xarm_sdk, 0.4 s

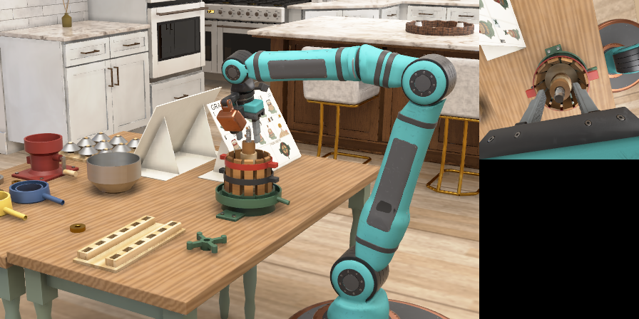R 438 -89 224, -5 -21 -98, -97 23 0, 54. Camera -358 1987 798, 35 -89 -28, -93 -37 0
arm.set_servo_cartesian([437.9, -89.4, 223.5, -180.0, -12.2, -103.3])
arm.set_gripper_position(414)

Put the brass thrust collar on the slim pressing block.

arm.set_servo_cartesian([491.1, -40.9, 271.6, -180.1, -11.5, -101.2])
